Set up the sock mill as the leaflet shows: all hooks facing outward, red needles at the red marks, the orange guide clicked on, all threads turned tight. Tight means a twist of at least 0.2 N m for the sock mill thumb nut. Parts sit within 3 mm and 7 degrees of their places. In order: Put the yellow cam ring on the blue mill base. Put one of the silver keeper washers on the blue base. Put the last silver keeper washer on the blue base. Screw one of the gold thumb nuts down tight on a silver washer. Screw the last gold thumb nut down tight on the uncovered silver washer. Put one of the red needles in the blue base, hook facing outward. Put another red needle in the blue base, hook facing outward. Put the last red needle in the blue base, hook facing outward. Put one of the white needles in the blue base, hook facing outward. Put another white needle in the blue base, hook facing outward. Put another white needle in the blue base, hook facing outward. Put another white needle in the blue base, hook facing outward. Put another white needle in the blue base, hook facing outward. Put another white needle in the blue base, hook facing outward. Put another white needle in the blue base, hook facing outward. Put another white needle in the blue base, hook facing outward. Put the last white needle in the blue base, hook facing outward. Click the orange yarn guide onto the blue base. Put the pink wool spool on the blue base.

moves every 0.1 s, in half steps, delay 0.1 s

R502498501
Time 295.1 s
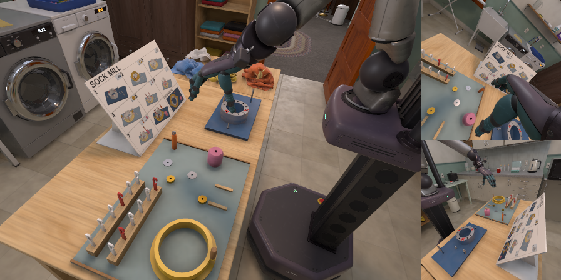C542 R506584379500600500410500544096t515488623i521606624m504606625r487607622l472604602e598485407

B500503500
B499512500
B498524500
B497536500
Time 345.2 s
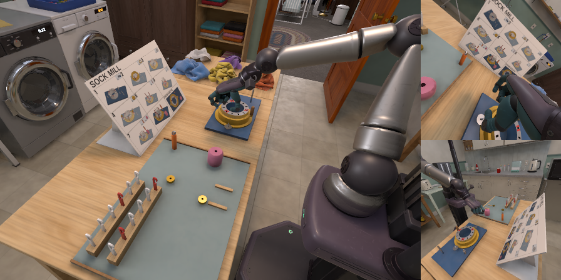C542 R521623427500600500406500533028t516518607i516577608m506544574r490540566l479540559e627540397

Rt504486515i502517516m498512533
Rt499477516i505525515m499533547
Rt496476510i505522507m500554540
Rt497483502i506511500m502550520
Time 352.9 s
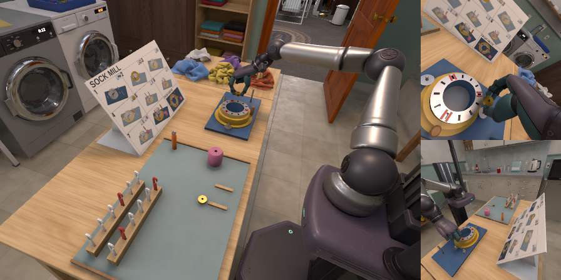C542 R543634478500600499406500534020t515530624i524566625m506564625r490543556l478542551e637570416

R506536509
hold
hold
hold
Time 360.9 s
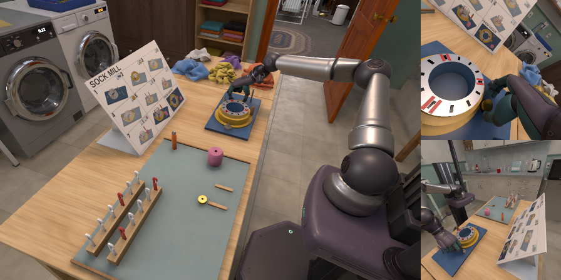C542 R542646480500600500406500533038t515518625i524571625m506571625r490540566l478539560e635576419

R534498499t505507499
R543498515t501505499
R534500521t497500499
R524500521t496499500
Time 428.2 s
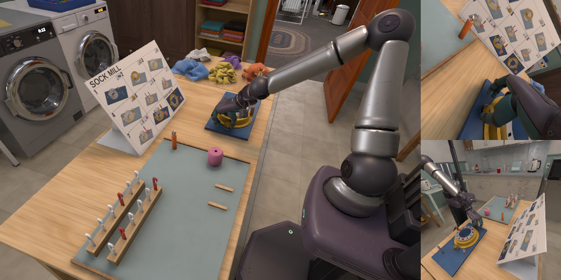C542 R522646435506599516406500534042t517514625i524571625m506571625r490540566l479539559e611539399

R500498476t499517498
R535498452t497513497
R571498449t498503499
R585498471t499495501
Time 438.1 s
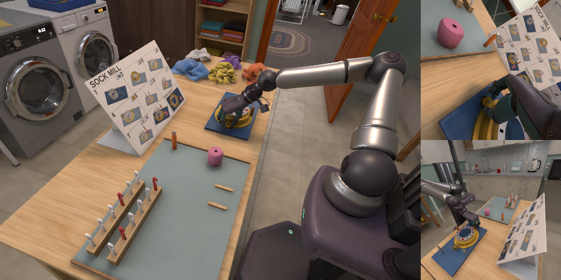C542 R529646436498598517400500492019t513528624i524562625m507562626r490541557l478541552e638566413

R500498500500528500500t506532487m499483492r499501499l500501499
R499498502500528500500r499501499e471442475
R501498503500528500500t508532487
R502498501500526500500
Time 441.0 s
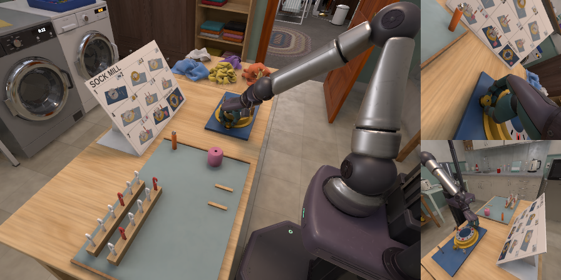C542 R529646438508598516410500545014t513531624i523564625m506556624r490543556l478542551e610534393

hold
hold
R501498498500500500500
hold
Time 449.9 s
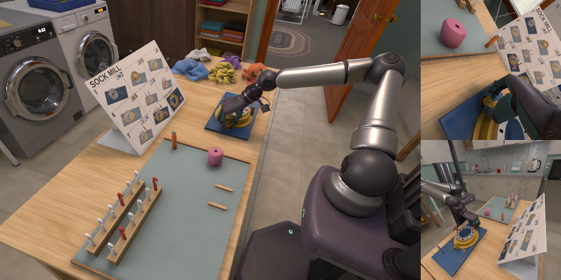C542 R529646436498598517401500489019t513529624i524562625m507563625r490541557l479540553e638567414

R497498501500528500500t506532487r499501499l500501499
R497498501500528500500
R499498502502528501500
R498498503502526501500t510533487i498487495m498485493r500502499l500501499
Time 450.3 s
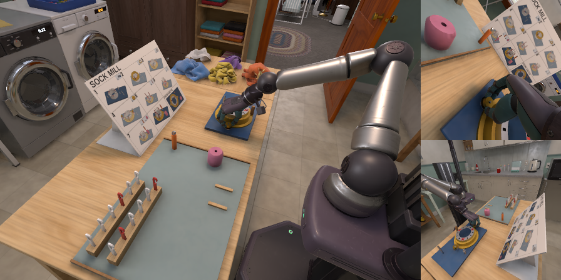C542 R529646436501599517400500503018t510529624i524561625m507563625r490542556l478541552e635560411

R498498503502526501500e460440470
R498498503500528500500
R499498502500528500500t512533487
R499498502500528500500
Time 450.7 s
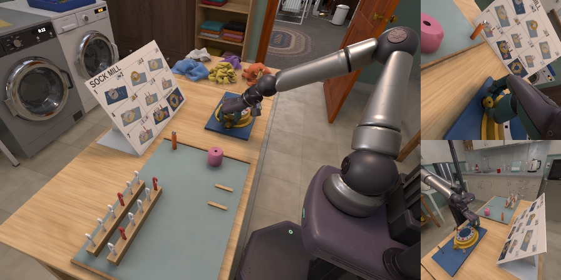C542 R529646436503599517402500519017t509529624i525560624m505562624r490543556l478541551e628550406

R501498503500528500500t514533487m500487494
R501498503500528500500
R501496503502522501500t516533487i496487496
hold
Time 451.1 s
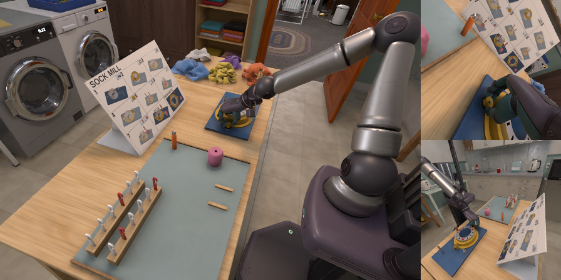C542 R529646436506599516406500534017t509529624i525560624m505562624r490543556l478541551e616538397

hold
Rt517533486i496486495
hold
Rt518533486i496486494
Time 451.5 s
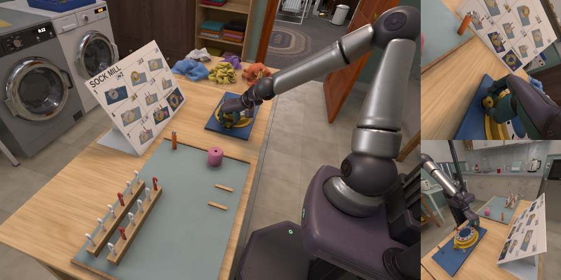C542 R529646436505599516407499536017t509529624i525561625m505562624r490543556l478541551e614537396

Rt512521494i498491497m500492497
Rt502504500i500498500m500499500
Rt499498500i500502500m500502500
Rt500497500i500504500m500504500
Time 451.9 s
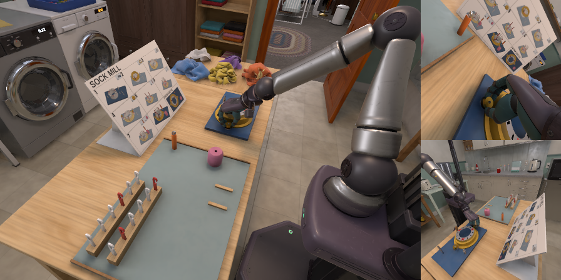C542 R528646436505599516407499536020t509527624i525562625m505562625r490543556l478541551e614536396

Rt501493499i500508500m500508500r500499501l500499501
Rt504494500i500509500r500499502
Rt505497500i499506500m501504500r500498506l501498505
Rm501502500r500499504l501499504
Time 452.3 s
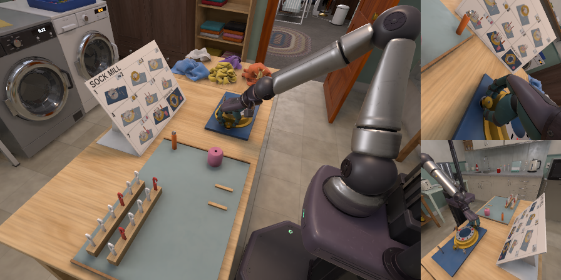C542 R529646437506598516407499537034t512521624i525571625m505570625r490542558l478540552e614536396

Rt503501500i499500500r500498506l501498504
Rr500499505l501500504
Rt501501500r500499505
Rr500500502l500501503
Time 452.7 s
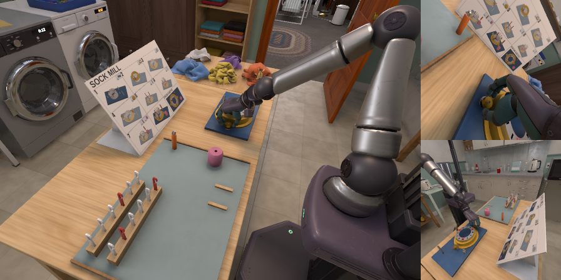C542 R529646436506598516407499537034t515522624i524571625m506571625r490540565l479539558e613536395

Rr500500501
Rl500500501
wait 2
R501496498
R501486498e504492505
R501470498e504474505
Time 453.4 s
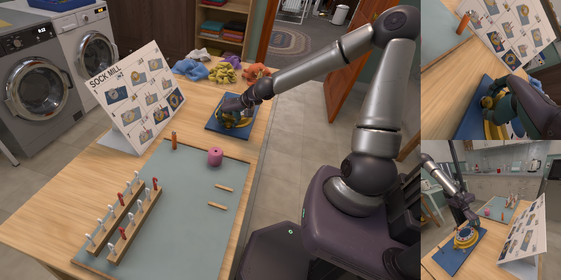C542 R529646436506598516407499537033t515523624i524571625m506571625r490540566l479539560e614536395

R500450500e505458503
R500436500e510450500
R500436500e508448498
R503442499e506450499
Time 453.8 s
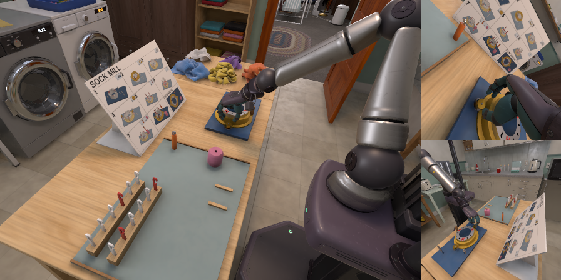C542 R528636437506598516407499537033t515523624i524571625m506571625r490540566l479539560e615528396

R501448498e502450501
R501450498e499450502
R501452498e494448501
R501464498e487450501
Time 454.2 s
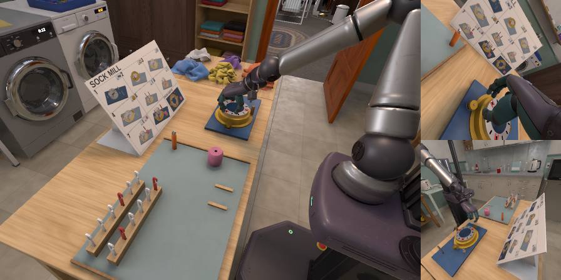C542 R528627437506598516407499537033t515523624i524571625m506571625r490540566l479539560e615519396

Re489468502
R501492498
hold
hold
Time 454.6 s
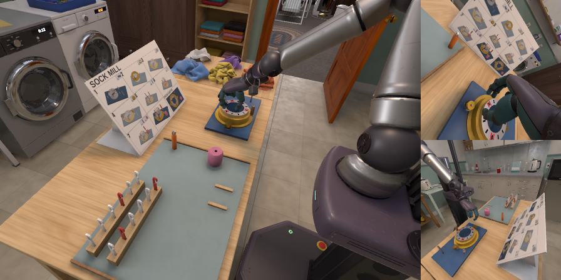C542 R528625437506598516407499537033t515523624i524571625m506571625r490540566l479539560e614515396

hold
Rt500495502i499507502m500494497
Rt500483502i497519502m499482484
Rt500473500i494527500m499473464
Rt500471498i495524498m500481461
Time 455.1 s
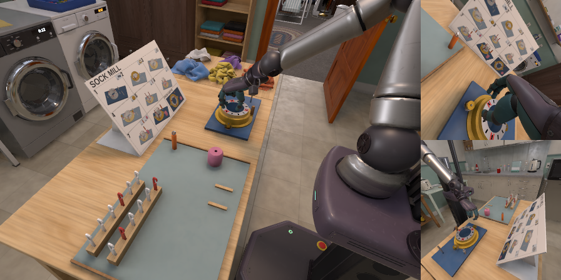C542 R529625437506598516407499537043t515513626i522583628m505558615r490540566l479539560e614515396

Rt500480497i494517496m501492468
Rm501498486
Rm501498493
Rm500499496
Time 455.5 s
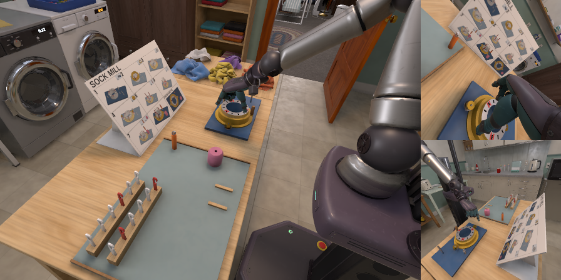C542 R528625437506598516407499537070t515488623i515602625m506544578r490540566l479539560e614515396

hold
hold
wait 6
R489496480500502500500t501512501i500493500
R474492460498504499500t501516501i500489500
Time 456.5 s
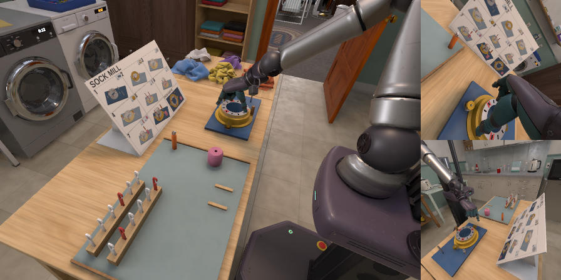C542 R528625437506598516407499537069t515488623i515601625m506543574r490540566l479539560e613515396

R458488437498510499500t500515501
R450486427498518499500t500512500i500490500
R449486422499528502500t500513500i500487500
R448486423498536503500t500513500i500487500
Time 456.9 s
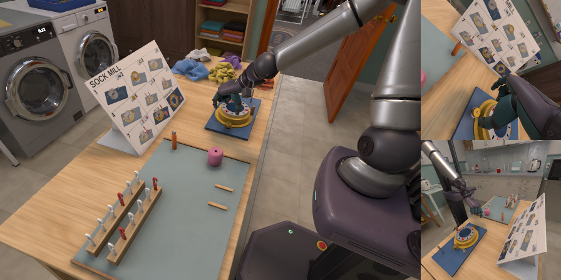C542 R521623426508599515410500544044t515507624i515588625m506543574r490540566l479539560e600508386

R448486423498542503500t500511500i500489500e447490468
R449486426495546504500t500509500i500488500
R450488425495546504500t500508500i500488500
R450488425495546504500t500509500i500488500
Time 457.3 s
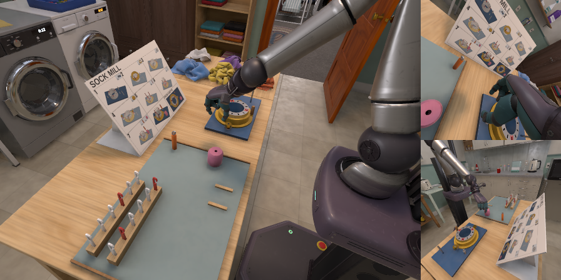C542 R512621413509599511424500565023t515520625i515572626m506543574r490540566l479539560e591507382

R450490425498546503500t500510500i500494500
R450490425498548503500t500509500i500494500
R451492426498548503500t500506498i501491498l500500499e433520495
R451492426497548505500t500503500i500497500l500499500e430524496
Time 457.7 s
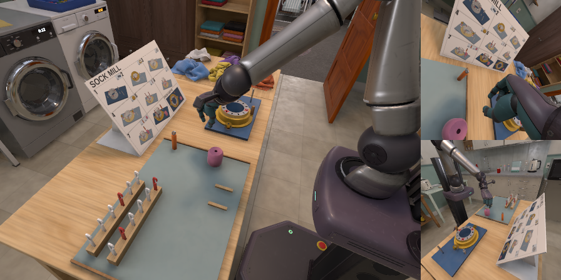C542 R502619400509599506445500583007t515531625i515563626m506543574r490540566l479539560e580509380

R451492426497546505500t500508497i501491497m500501499r500500499l500500499e427526494
R450492425497546505500t499500501i499503501m500501500r500500501l501500500e424528487
R450494425499546504500t500499501e420532482
R450496425499546504500m500500501r500500501e421536477
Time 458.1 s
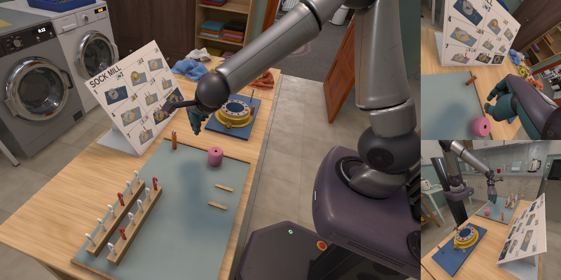C542 R495618389507600503467500594000t515536623i516556624m506544573r490540565l479539559e571512379

R451498426499546504500e422540473
R451498426499546504500i500501500e421542470
R451500426499546504500
R451502426499546504500
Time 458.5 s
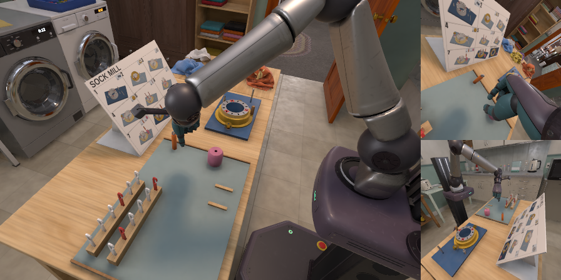C542 R484618375504600500498500600005t515533625i516560626m506544574r490540566l479539559e554521373

R451506426501544506500
R450510425501540506500
R450520425501532506500e430562454
R454530430501524503500
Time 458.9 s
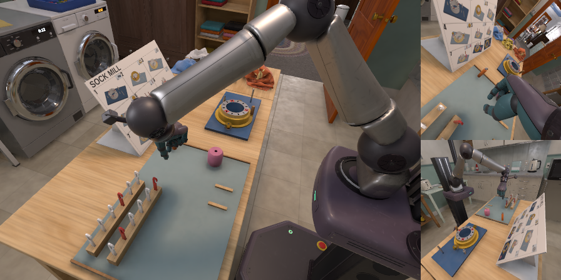C542 R475619361501600500524500597005t515533625i516561625m506544574r490540566l479539559e541530365

R466544447499516502500
R478554468
R492554487
R498548496
